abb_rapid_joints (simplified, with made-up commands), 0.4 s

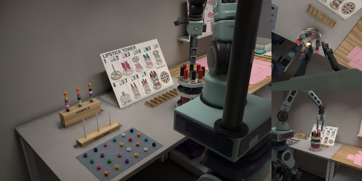R joints 38 19 -2 111 1 51 -85, 372 -276 997, 0 1 -100, 70 -71 -1, 40. Torso joints 372. Base. Camera -368 711 1408, 69 -58 -43, -65 -76 -3
MoveAbsJ [37.8,19.2,-1.6,110.7,1.3,50.6,-84.9], v10, fine, tool0;
g_MoveTo 40.1;
Set_torso [372.4];
Set_base [0.0,0.0,0.0];

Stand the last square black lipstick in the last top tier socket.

MoveAbsJ [37.6,7.7,-1.8,117.5,0.8,55.3,-84.6], v200, fine, tool0;
g_MoveTo 60.1;
